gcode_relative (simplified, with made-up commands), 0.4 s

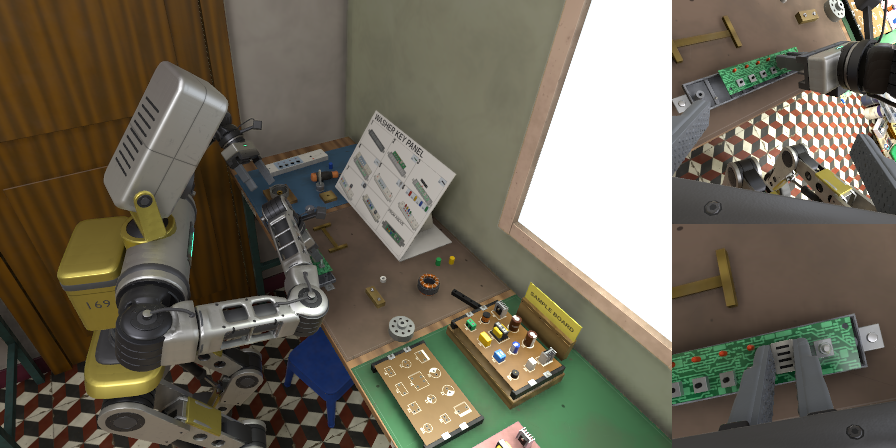R 391 166 59, 45 12 -88, 28 -96 1, 16. L 264 315 210, 48 -59 -65, -40 -81 43, 110. Base. Camera 282 -745 932, 14 76 -64, 98 -17 0

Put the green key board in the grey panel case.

T1 G91 G1 X-3.2 Y11.8 Z-5.7 A-0.3 B-0.4 C0.4 S0.1
